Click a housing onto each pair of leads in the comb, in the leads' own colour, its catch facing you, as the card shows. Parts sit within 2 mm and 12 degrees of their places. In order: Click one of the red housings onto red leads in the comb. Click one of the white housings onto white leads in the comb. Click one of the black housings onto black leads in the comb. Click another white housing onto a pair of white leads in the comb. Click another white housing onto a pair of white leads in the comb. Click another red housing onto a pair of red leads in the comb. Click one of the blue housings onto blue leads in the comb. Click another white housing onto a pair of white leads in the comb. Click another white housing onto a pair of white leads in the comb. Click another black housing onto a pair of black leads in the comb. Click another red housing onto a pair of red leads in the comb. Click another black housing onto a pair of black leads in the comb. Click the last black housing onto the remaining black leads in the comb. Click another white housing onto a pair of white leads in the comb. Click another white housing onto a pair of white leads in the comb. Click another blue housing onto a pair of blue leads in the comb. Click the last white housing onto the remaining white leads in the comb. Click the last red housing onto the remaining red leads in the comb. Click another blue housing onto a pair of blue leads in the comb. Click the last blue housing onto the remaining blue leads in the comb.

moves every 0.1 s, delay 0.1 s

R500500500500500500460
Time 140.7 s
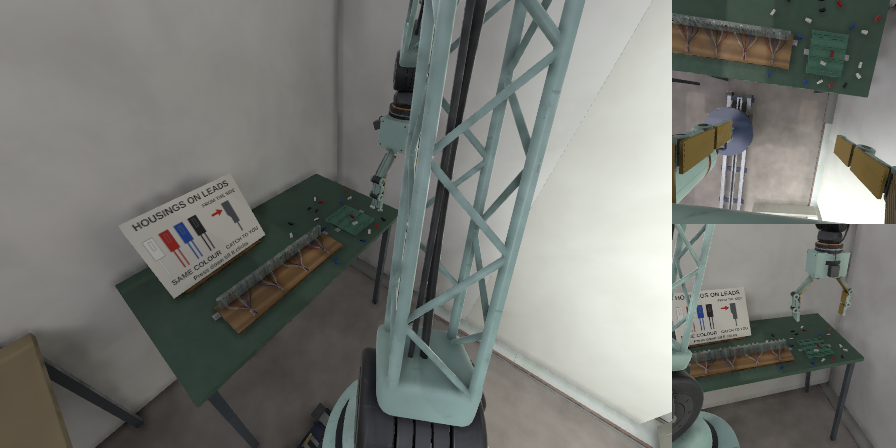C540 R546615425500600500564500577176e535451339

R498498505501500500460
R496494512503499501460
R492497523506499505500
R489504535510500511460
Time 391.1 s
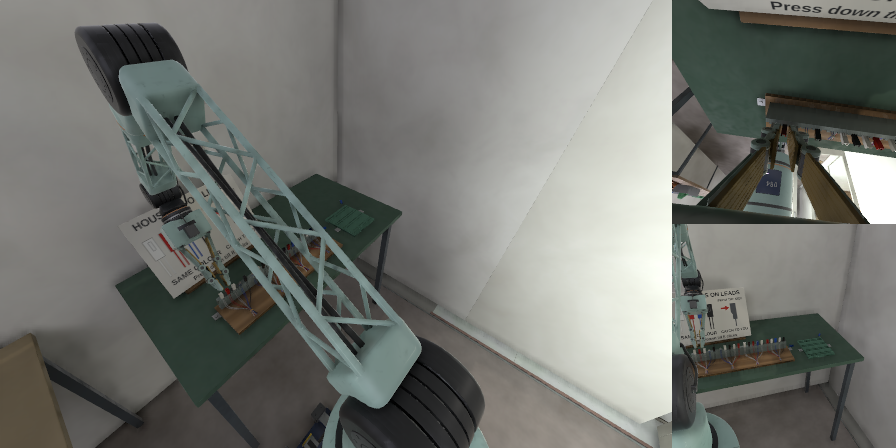C540 R407677387547577458565502576015e422521372

R519487529500498502519
R526490540501496505500
R532493548502493508500
R535496553503492509500
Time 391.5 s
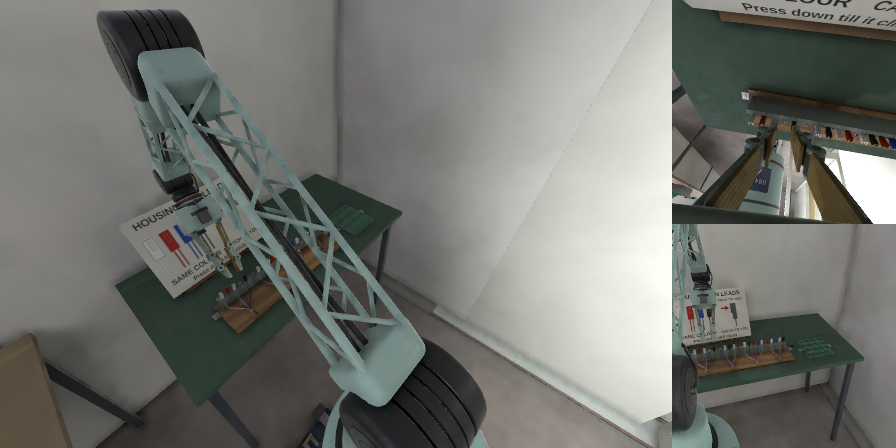C540 R415672400545580460562504578034e429517376

R536497554504491509500
R536498554504491510500
R536499554505490510500
R537500555505490510500
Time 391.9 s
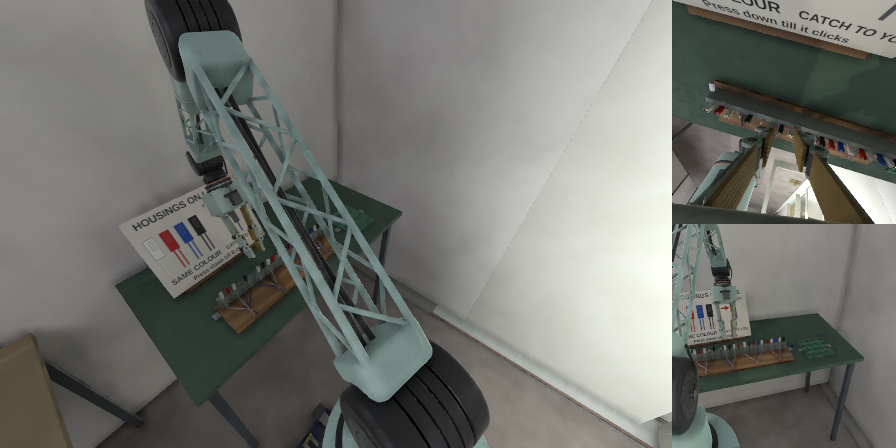C540 R430671422537587467552510585034e444511385

R536501554505491510500
R536502554505491510500
R537503554505491509500
R537503554505491510500
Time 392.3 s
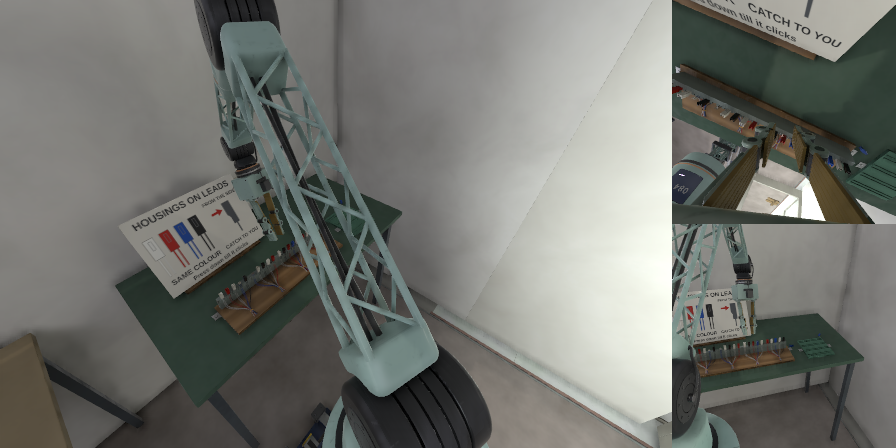C540 R444671445527593475539513591034e459509393

R537504555506491510500
R537504555506491510500
R537504554506490510500
R537506554505491510500
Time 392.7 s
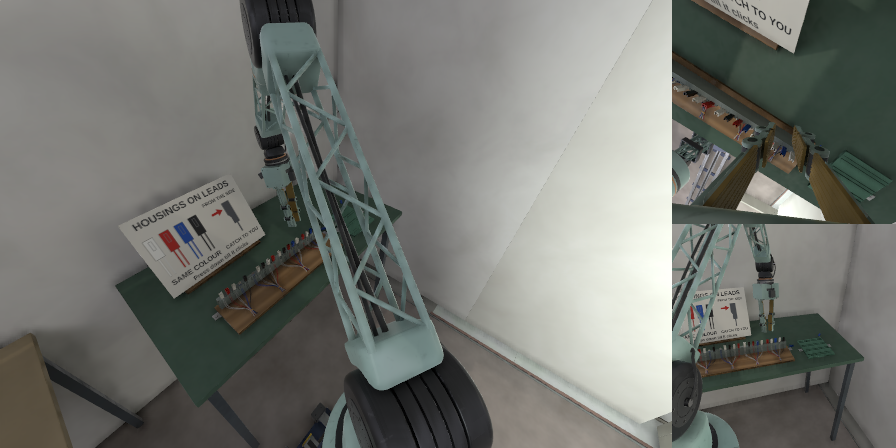C540 R459673467516597482526513596034e475509401

R537506554505491510500
R537507555505491510500
R537508554506491511500
R537509554506492511500
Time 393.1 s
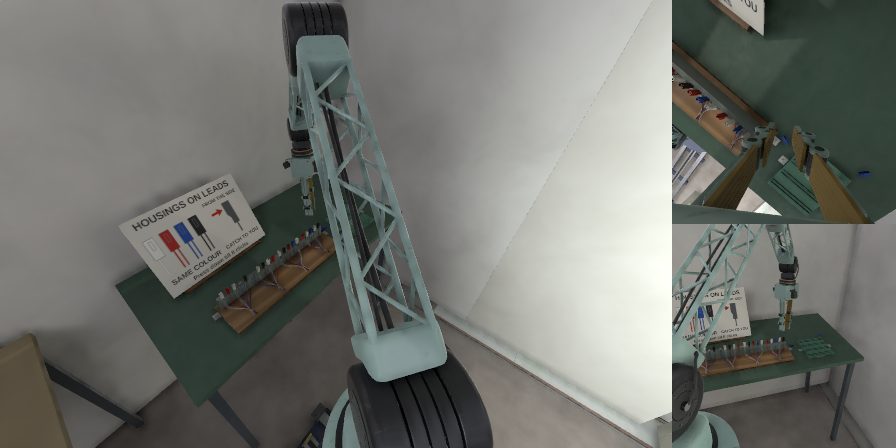C540 R475675489504599487512512599034e491515410

R537509553506492511500
R537511554505492510500
R537512554505492510500
R536514553505492511500
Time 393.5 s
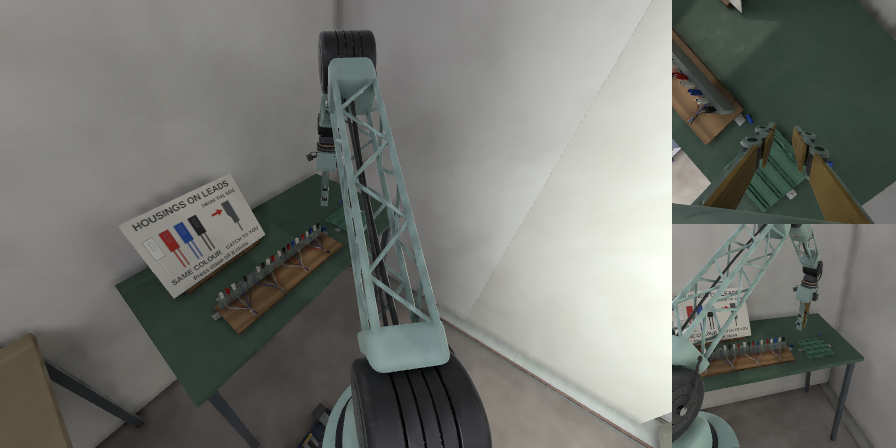C540 R490678510492599491499509600034e507526420

R534516550506492511500
R530517544506493510500
R523516535505495508500
R517517526504496506500
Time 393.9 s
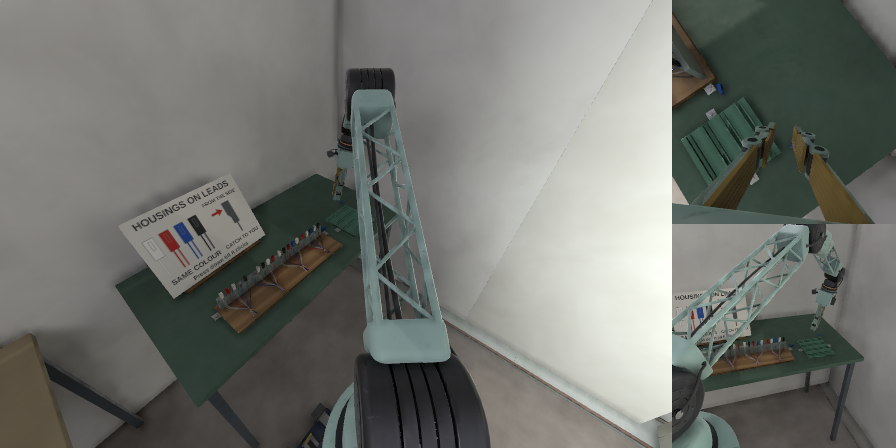C540 R503684529479598493487504599034e522545429

R510516517
R505513510503499502500
R502508505
hold
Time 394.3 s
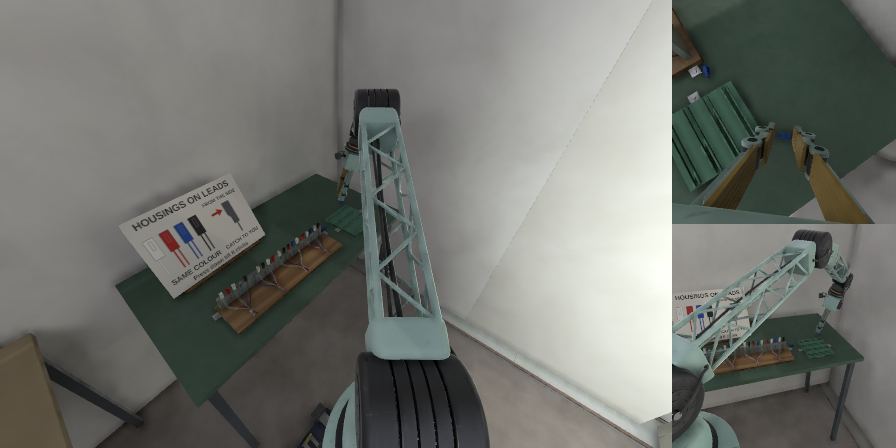C540 R508690536475597494483501599034e528557434

R499501501
hold
hold
R500500500
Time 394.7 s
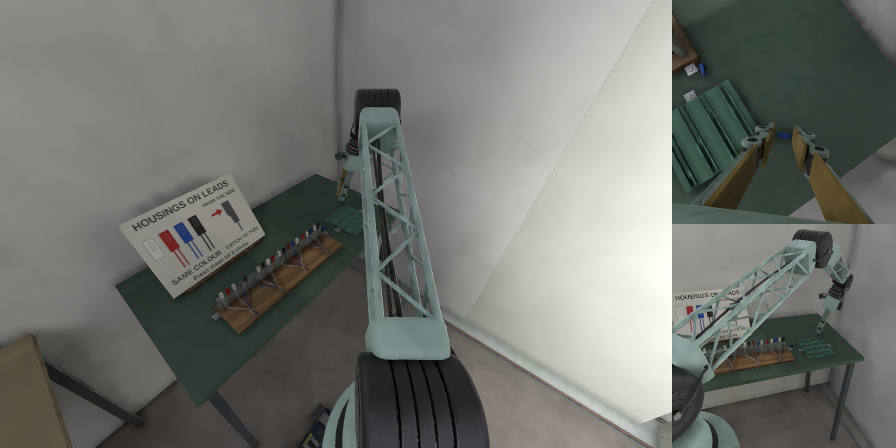C540 R508690536475597495483500599034e528557434

R500501500
R500506500
R500511500
R500513500
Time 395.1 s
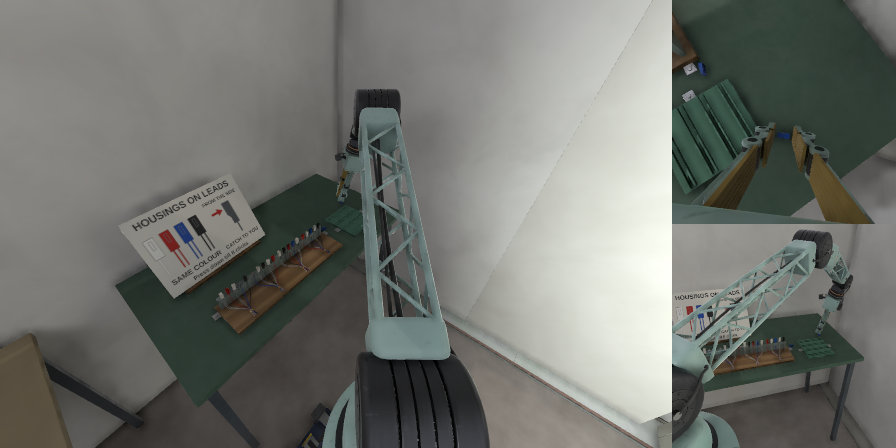C540 R508692536475597496483500599034e528558434

R500512500
R500509500
R500507500
R500503500
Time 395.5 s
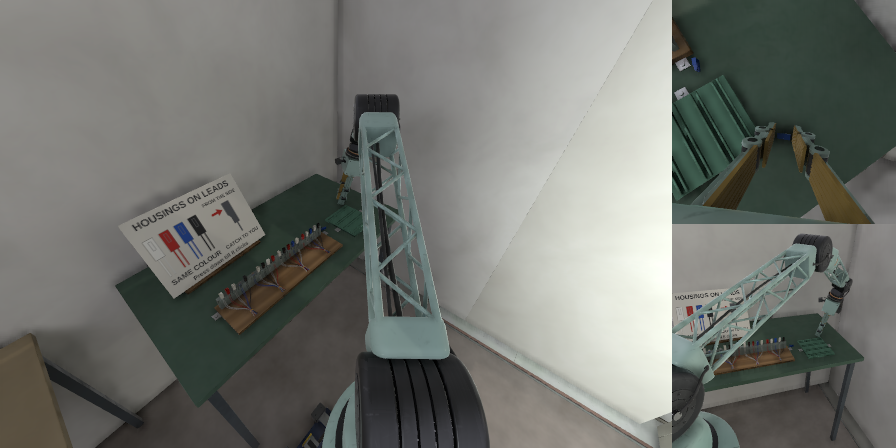C540 R508696536475597495483500599034e528561434

R500501500500500500466
hold
hold
hold
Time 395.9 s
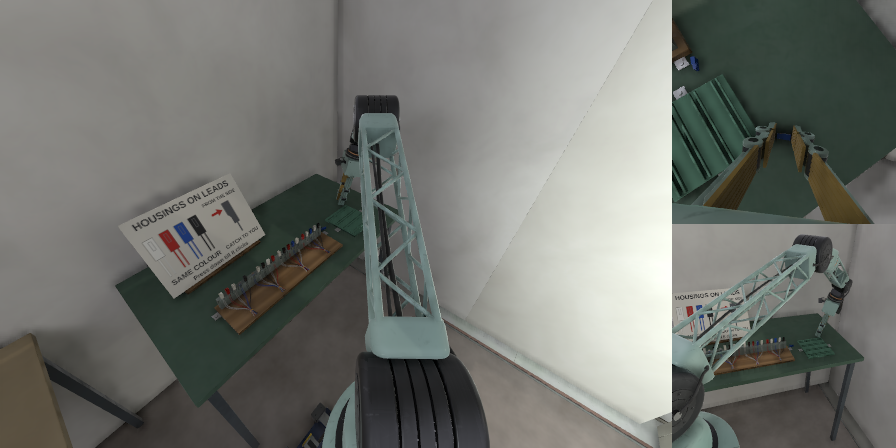C540 R508697536475597495483500599026e528562435

hold
hold
hold
R500497500
R499493500
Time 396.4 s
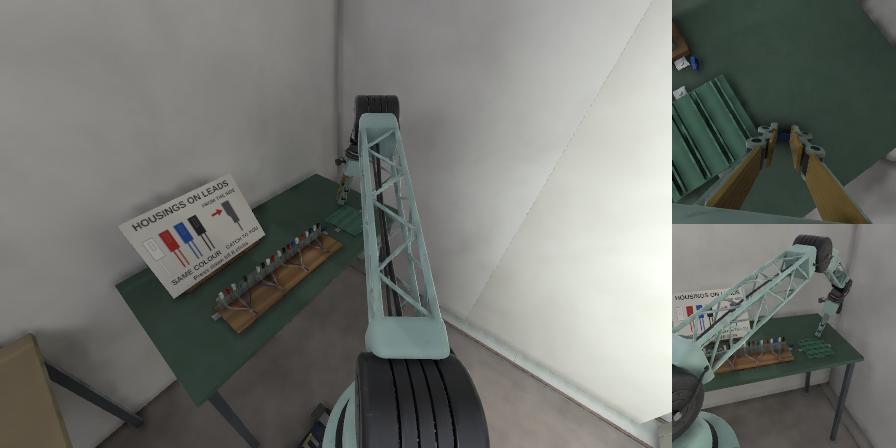C540 R508697536475597495483500599025e528561435

R496487495500503500500
R490483490500507500500
R483482482500513500500
R477484476499518499500
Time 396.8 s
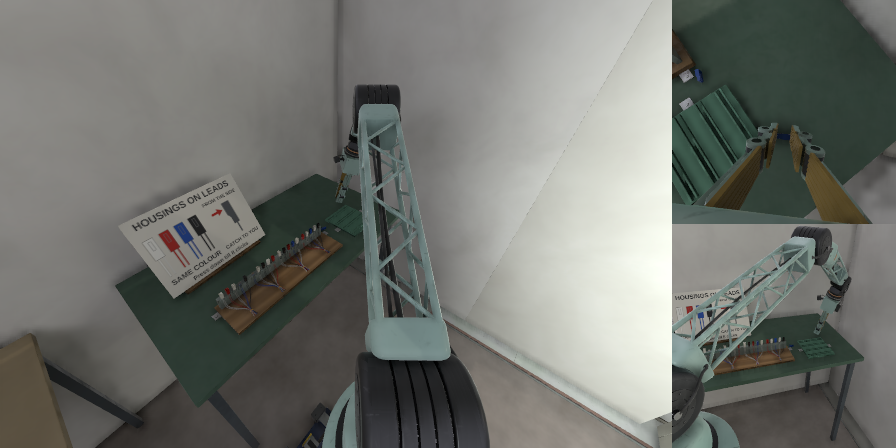C540 R505691533474597498490500600025e527555433

R474490471498521499500
R472493468498522499500
R469495466498523499500
R468497464498524499500
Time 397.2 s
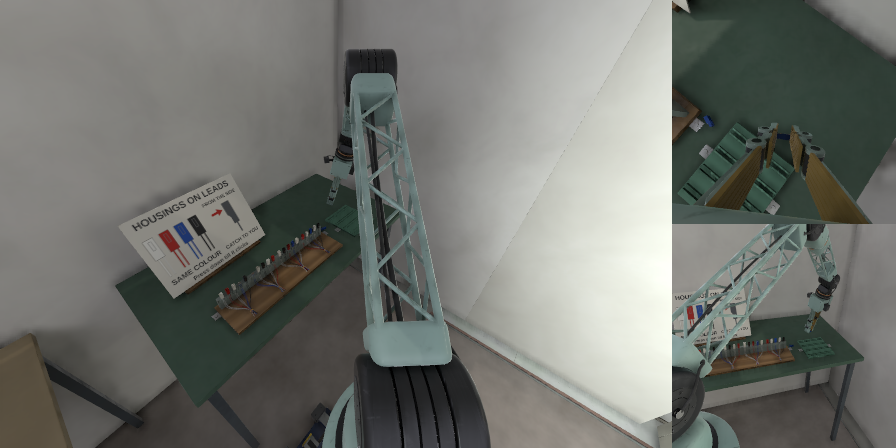C540 R494688521475597505521500598025e520535425

R465500462499525500500
R465504461499525500500
R467507462499524500500
R471510467499521500500
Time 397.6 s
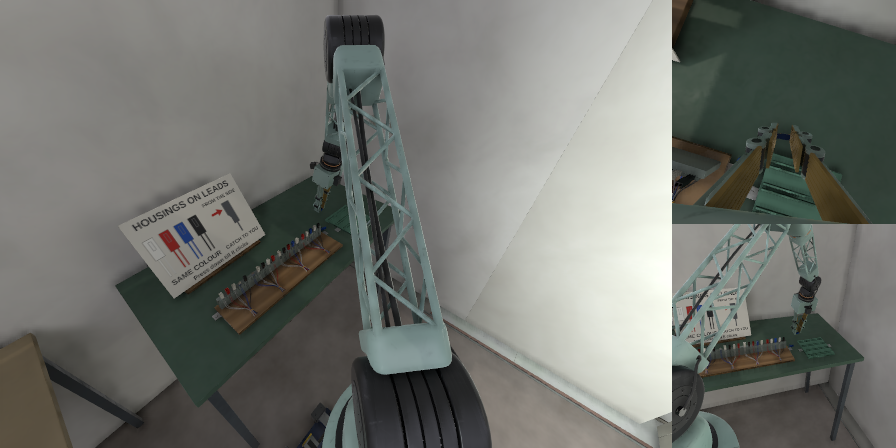C540 R480688506478597514555500584025e510520417

R479513476499516500500
R486515484499511500500
R494514493499506500500
R498511498
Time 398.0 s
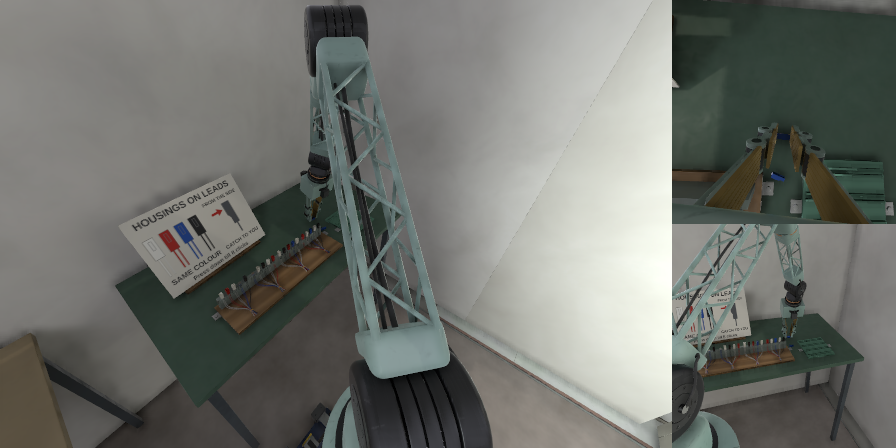C540 R472694497482597519572500570025e501516413

R500508500
R500506500
hold
R500501500500500500510
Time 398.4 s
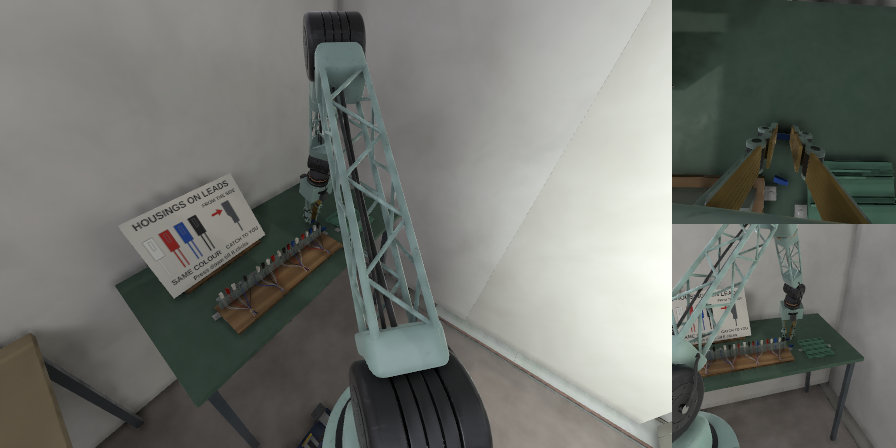C540 R472697497482597518572500569025e500518414

R500501500500500500509
hold
hold
hold
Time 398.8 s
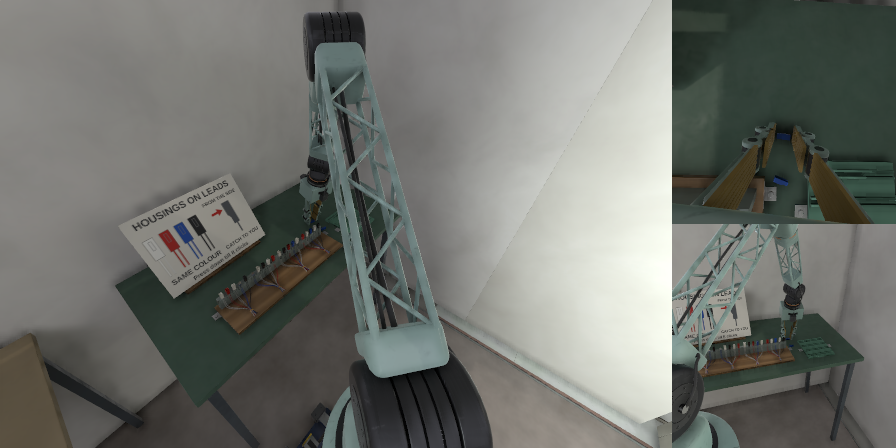C540 R472697496482597518572500569034e500518414

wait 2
R500497500
R500494500
R500489500
R500488500500499500500
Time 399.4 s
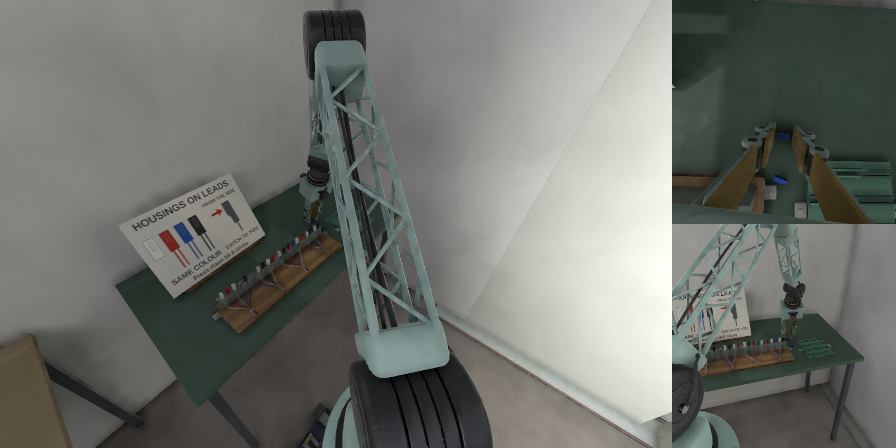C540 R472695497482597519572500569034e500518414

R500491501497493502500
R500495501494486503485
R501498503491480506500
R500498502490476508500
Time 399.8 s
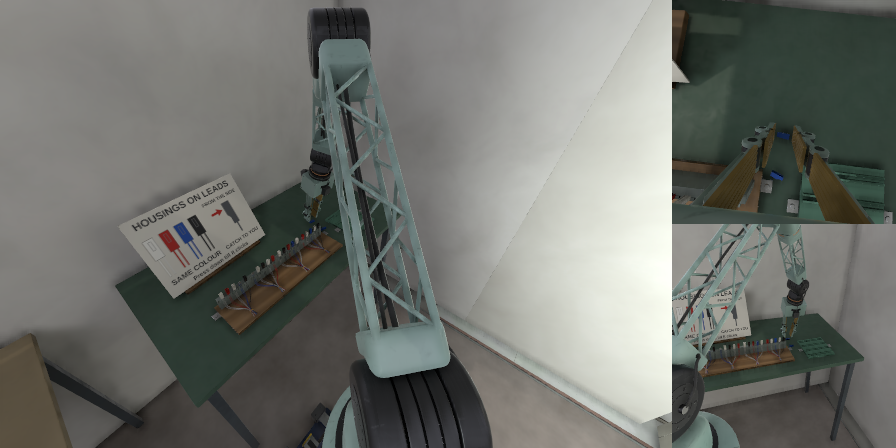C540 R472692497478597511563505578034e502517414

R501498503491474511500
R501498502491473514500
R501498502493472516500
R502500502494472518500
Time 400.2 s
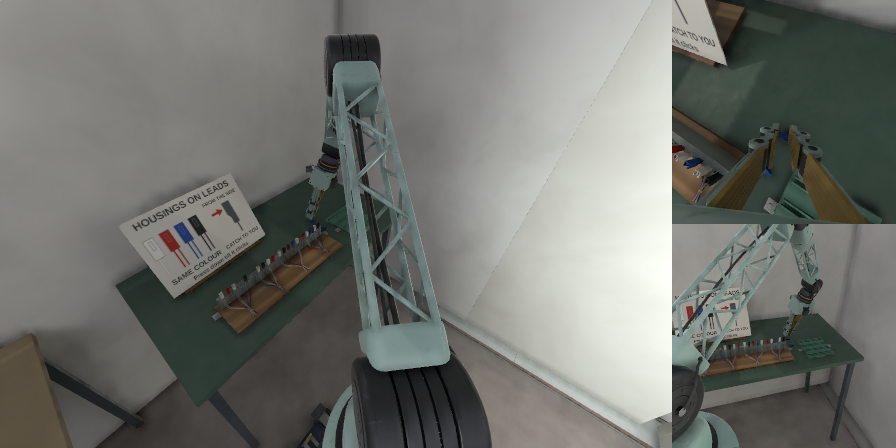C540 R473691498465593489529522593019e510528421

R502500502495474520500
R503500502497475521500
R503500502498475522500
R503499502499476522500
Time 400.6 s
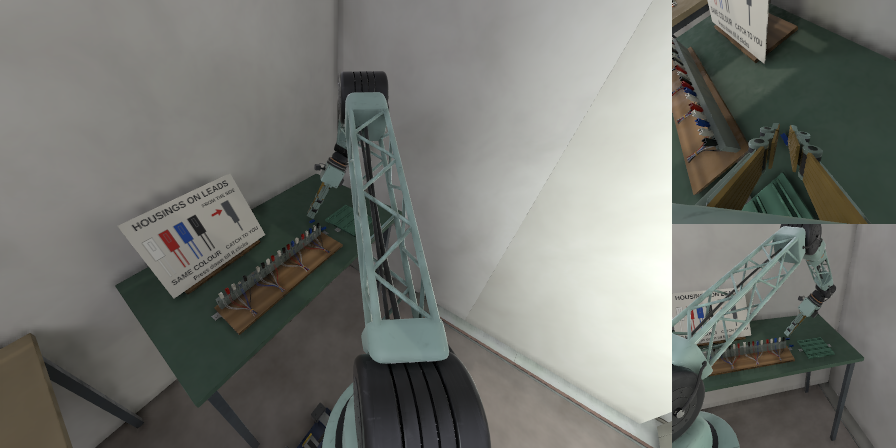C540 R474690498452582469486528595019e518547430

R503501502500476523500
R503501501502477523500
R504502501503480522500
R503502500502483519500
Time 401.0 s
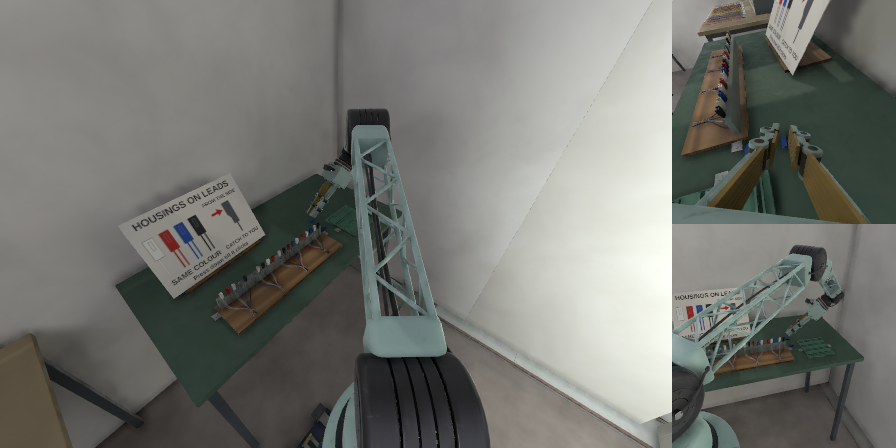C540 R475690499444568452448517584019e523571437

R502503500502487515500
R501503500502490512500
R501501499501494509500
R500502500500496506500
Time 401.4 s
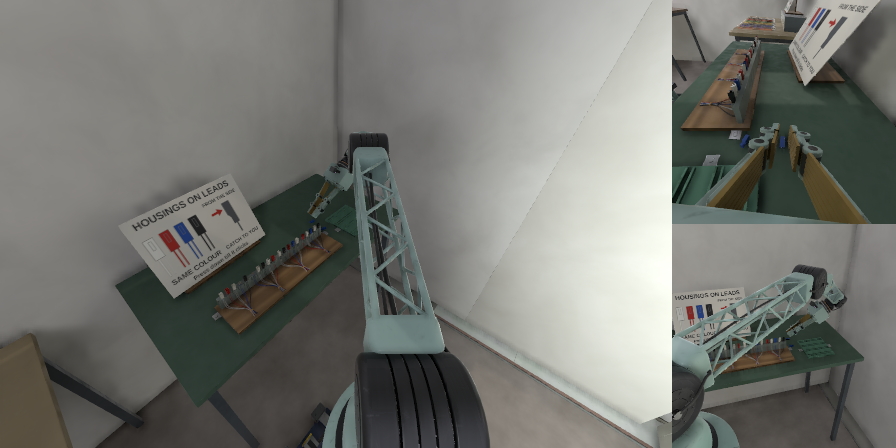C540 R476690500442560444432503573019e525589439

hold
hold
hold
hold
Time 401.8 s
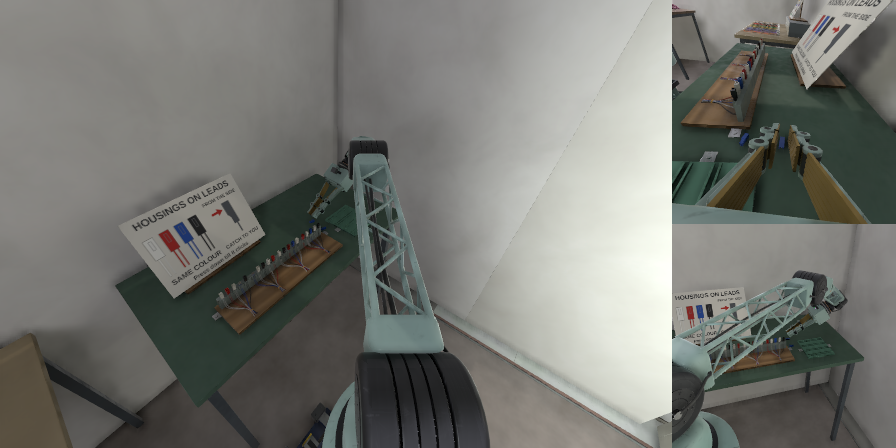C540 R476691500441558443430500572019e526594440

R500506499
R500511499
R500514499
R500512500
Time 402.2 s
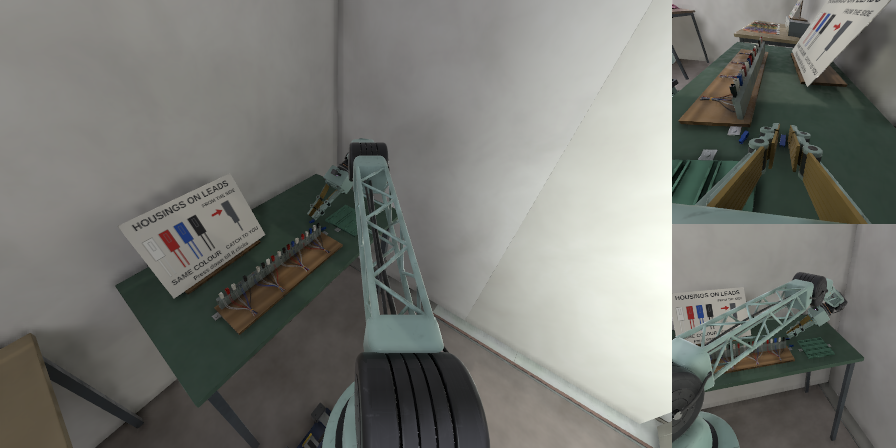C540 R476694499441557443431500572019e526596440

R500508500
R500506500
R500503500
R500502500500500500481
